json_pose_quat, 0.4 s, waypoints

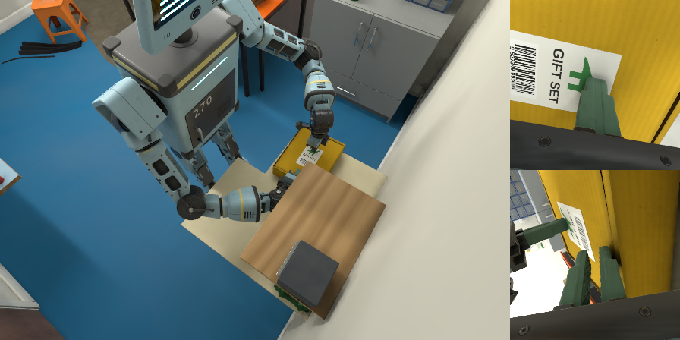R 428 72 848, -10 88 -45, 4 -45 -89, 11. L 421 222 841, 1 -2 -100, -4 100 -2, 0. Base. Camera 639 -453 1936, -30 35 -89, 80 59 -3
{"right": {"position": [0.428, 0.072, 0.848], "rotation": [0.521, -0.851, -0.046, 0.032], "gripper": 0.011}, "left": {"position": [0.421, 0.222, 0.841], "rotation": [0.003, -0.021, 1.000, -0.010], "gripper": 0.000}, "base": [0.000, 0.000, 0.000]}

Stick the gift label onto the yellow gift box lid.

{"right": {"position": [0.428, 0.073, 0.845], "rotation": [0.519, -0.853, -0.045, 0.033], "gripper": 0.012}, "left": {"position": [0.420, 0.209, 0.839], "rotation": [0.002, -0.021, 1.000, -0.010]}}
